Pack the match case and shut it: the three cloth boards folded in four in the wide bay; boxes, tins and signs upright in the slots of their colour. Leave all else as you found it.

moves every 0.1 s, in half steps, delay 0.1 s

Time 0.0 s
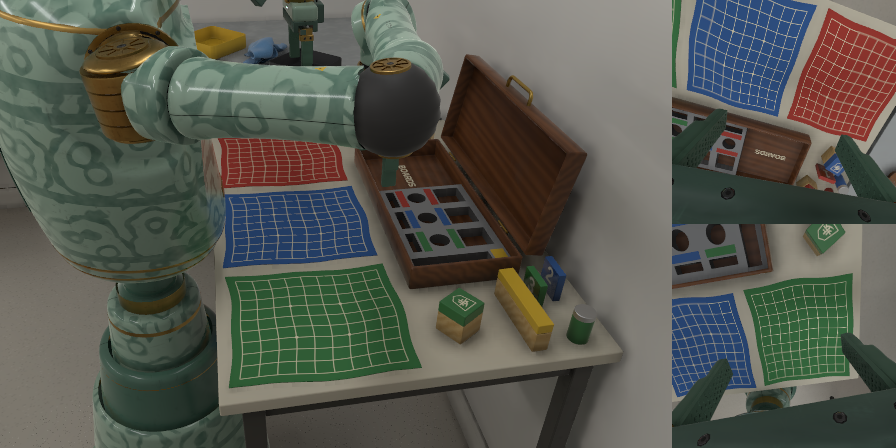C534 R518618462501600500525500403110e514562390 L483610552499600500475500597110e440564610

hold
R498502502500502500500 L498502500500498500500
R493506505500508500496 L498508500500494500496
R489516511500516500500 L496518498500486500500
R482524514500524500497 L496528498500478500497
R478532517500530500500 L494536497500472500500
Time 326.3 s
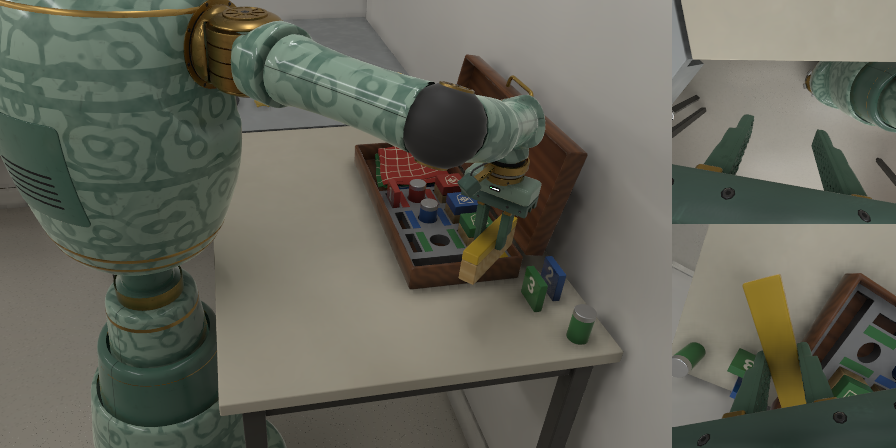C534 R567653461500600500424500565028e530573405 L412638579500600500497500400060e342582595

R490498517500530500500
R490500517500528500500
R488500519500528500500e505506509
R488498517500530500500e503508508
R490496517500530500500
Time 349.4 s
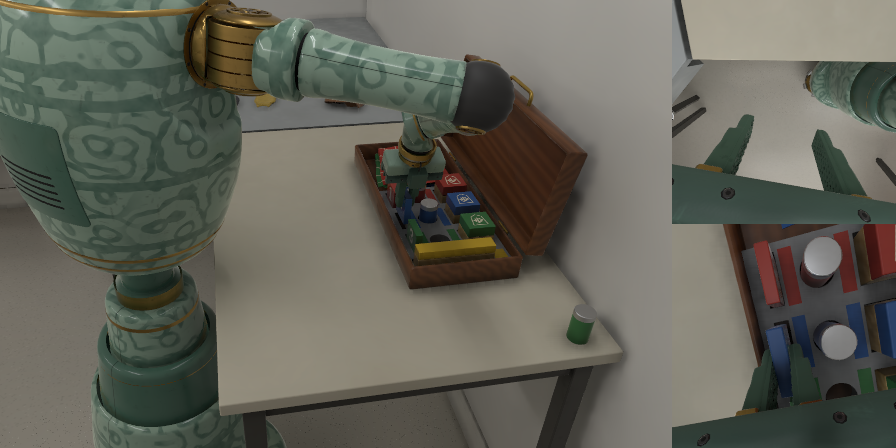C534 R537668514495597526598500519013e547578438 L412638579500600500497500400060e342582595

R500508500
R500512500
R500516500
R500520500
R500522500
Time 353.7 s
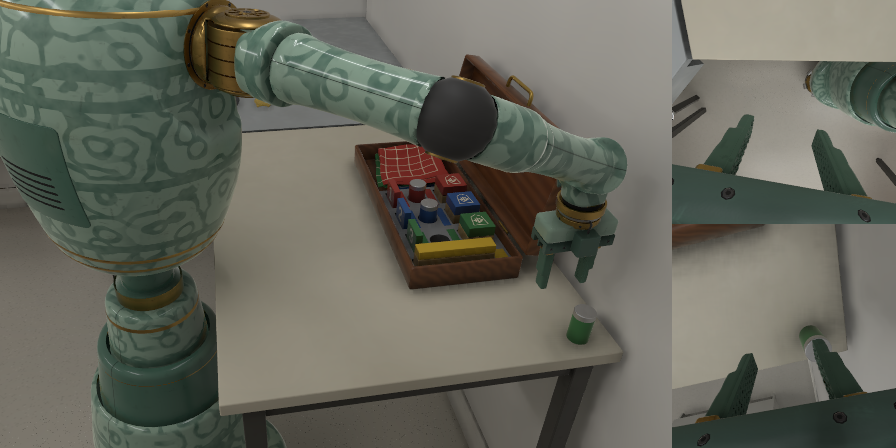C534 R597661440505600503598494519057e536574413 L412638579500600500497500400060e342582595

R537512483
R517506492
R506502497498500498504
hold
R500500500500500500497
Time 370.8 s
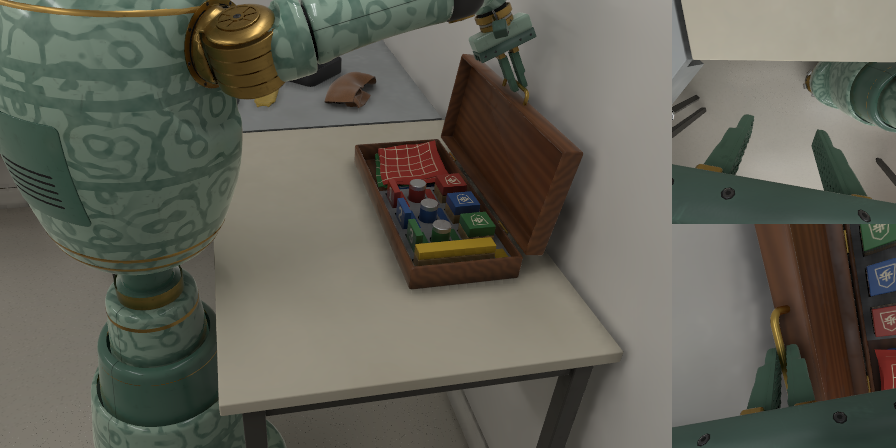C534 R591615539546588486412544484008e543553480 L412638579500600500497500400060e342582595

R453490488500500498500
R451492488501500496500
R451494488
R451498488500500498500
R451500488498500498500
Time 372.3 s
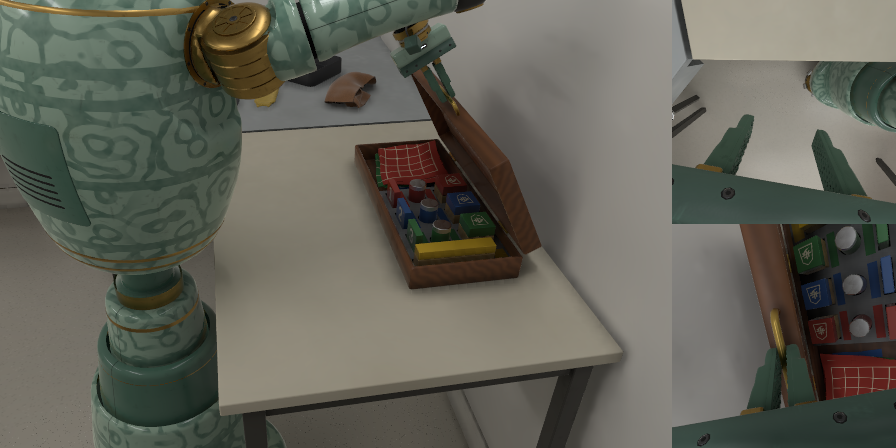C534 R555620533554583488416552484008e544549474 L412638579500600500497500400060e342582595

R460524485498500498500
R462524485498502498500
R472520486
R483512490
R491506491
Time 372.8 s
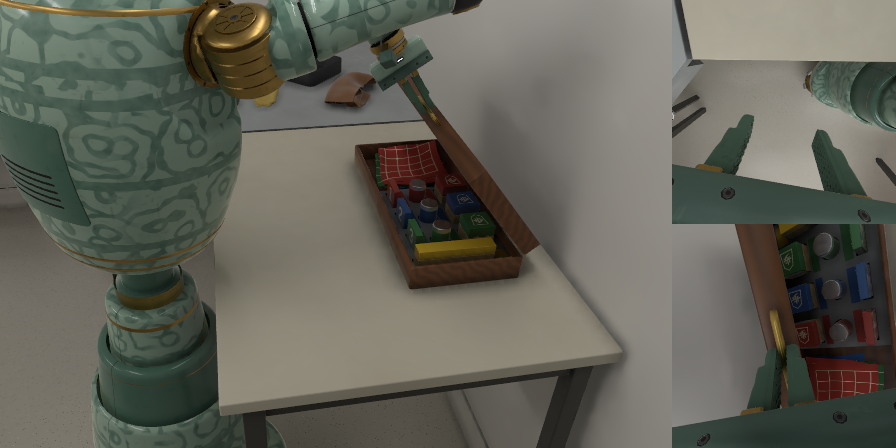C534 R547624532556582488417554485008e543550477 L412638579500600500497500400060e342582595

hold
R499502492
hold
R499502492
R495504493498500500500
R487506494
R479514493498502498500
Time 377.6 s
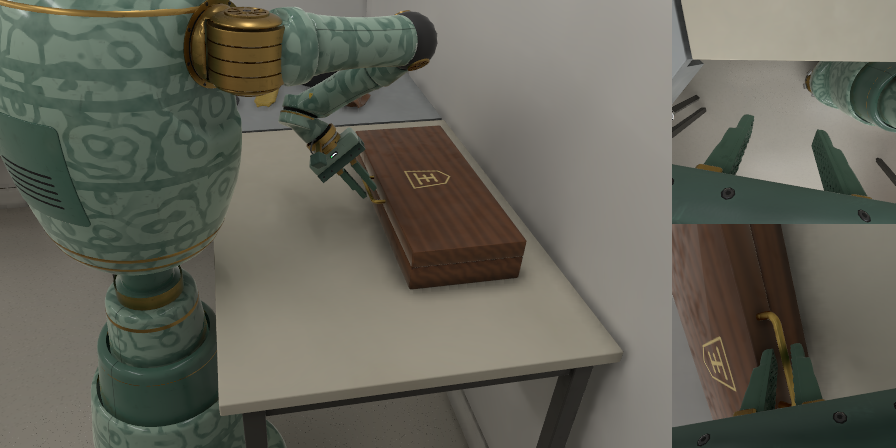C534 R521668527566574489425564486016e531581504 L412638579500600500496500400060e342582595

hold
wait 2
R494494499500500500504
R488486500500500500507
R477472503
R467462504500500500516
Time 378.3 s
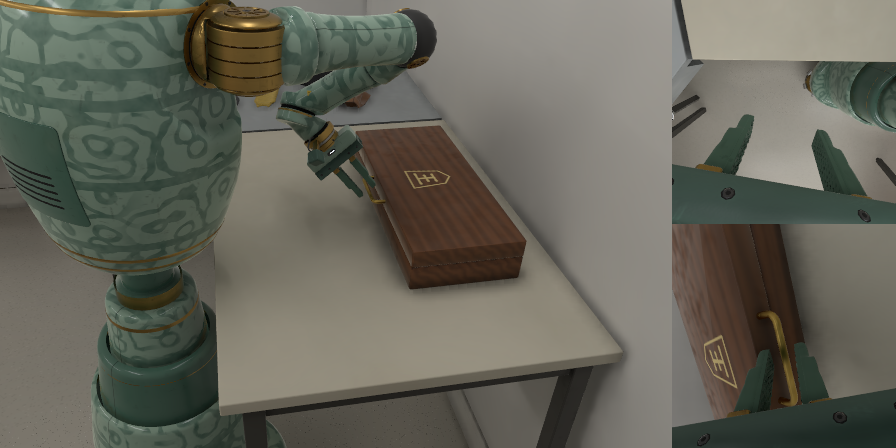C534 R518666527566575489425564486023e530579505 L412638579500600500497500400060e342582595

R463458503
R464458501500500500510
R468464498501498510500e507484495
R472470494499498520510
R477476487498498528500
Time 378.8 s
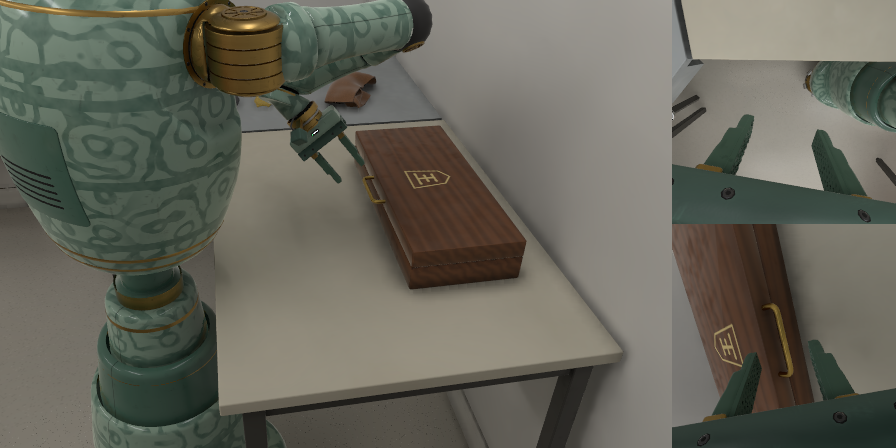C534 R509656527560579490420559485059e531574505 L412638579500600500497500400060e342582595

R477478487500498528509
R478480485500496530500
R478480485500496530509
R480480485498498528500
R481480488499498526503
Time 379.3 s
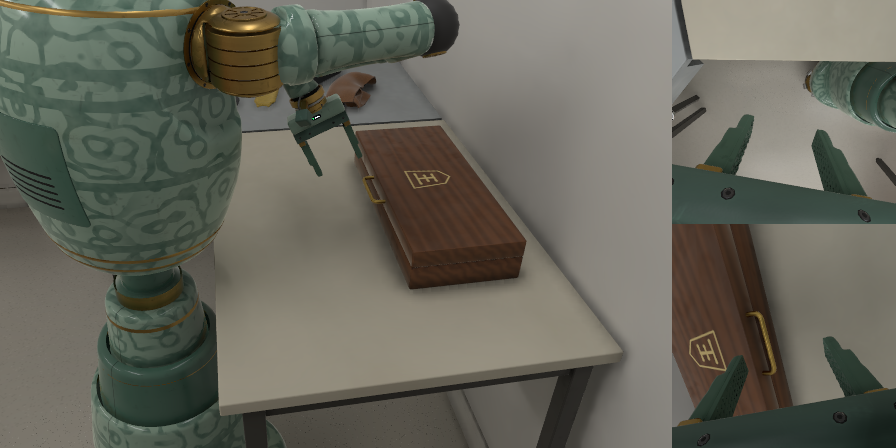C534 R504651524540591491409538483077e538573496 L412638579500600500497500400060e342582595

R485486490499498520500
R489490493500500514500
hold
R498498498500500502500
hold
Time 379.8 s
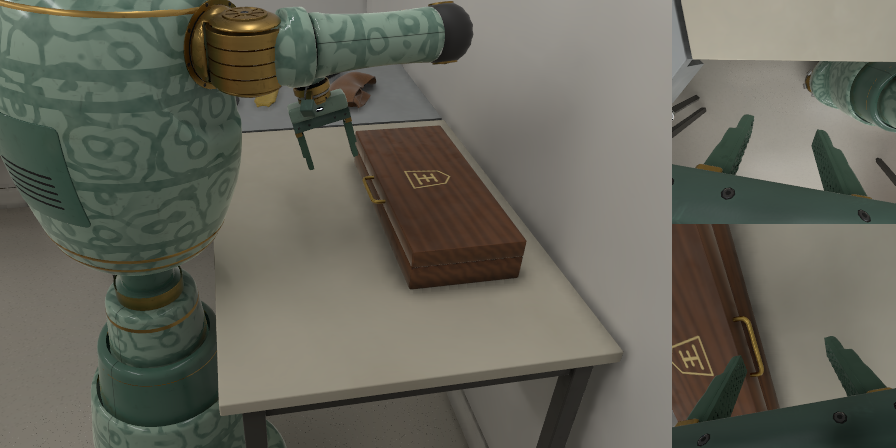C534 R501648522528596491405526483080e542573488 L412638579500600500497500400060e342582595

hold
R500500500
hold
hold
hold
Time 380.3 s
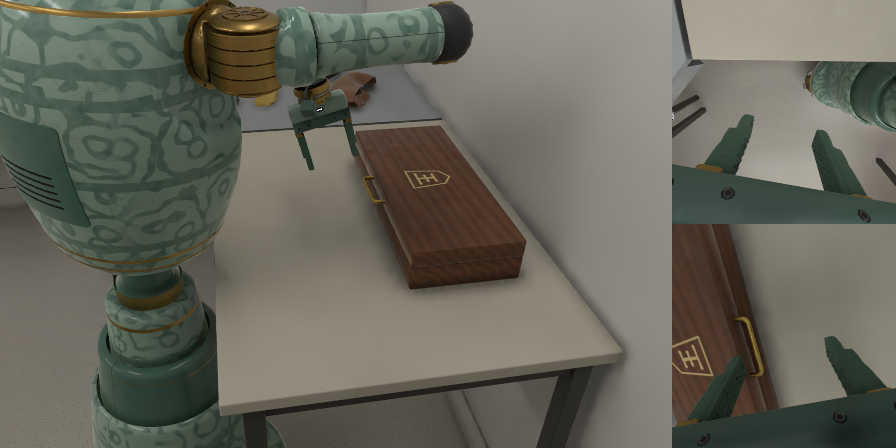C534 R501648522528596491405526482080e542573488 L412638579500600500497500400060e342582595

hold
hold
hold
hold
hold
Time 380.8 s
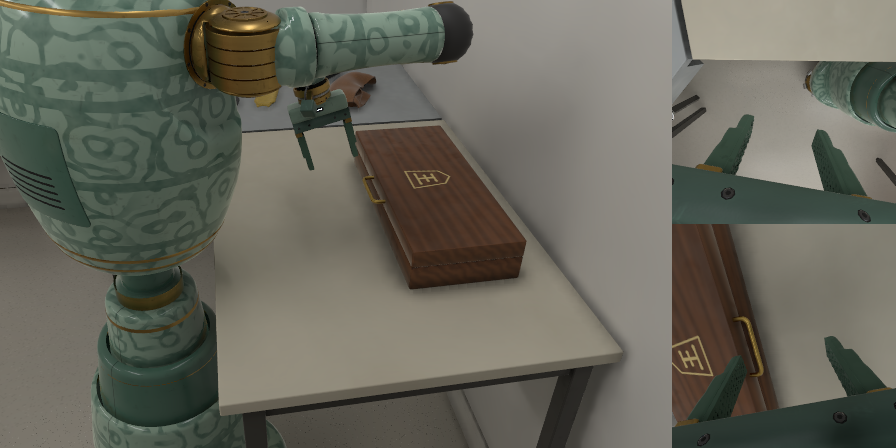C534 R501648522528596491405526482080e542573488 L412638579500600500497500400060e342582595

done
